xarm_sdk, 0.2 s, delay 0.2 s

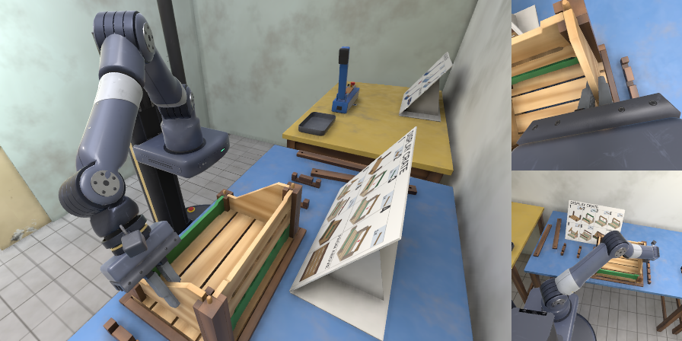R 488 -486 877, 54 -1 -84, -2 -100 0, 9. Base. Camera 733 -621 1293, -41 72 -56, 88 48 -3
arm.set_servo_cartesian([488.5, -486.3, 877.1, -179.8, -32.7, -1.5])
arm.set_gripper_position(73)
base.move(0.0, 0.0, 0.0)

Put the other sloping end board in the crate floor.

arm.set_servo_cartesian([488.6, -486.5, 864.7, -179.9, -32.8, -1.5])
arm.set_gripper_position(3)
base.move(-0.1, 0.1, 0.0)
